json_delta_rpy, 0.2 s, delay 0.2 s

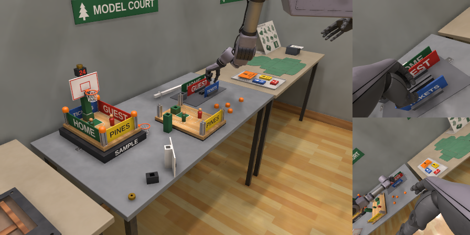R 349 -212 465, -57 67 -48, 82 38 -43, 96, tips 15 -12 123, 26 105 124, 5 106 125, -16 106 122, -40 102 103. L 469 393 103, 1 1 -100, -50 -87 -2, 18, tips 15 -30 124, 22 -64 125, 5 -63 125, -11 -40 66, -27 -38 59. Base. Camera -1214 376 753, 86 13 -49, 15 -99 1

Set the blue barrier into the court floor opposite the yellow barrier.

{}
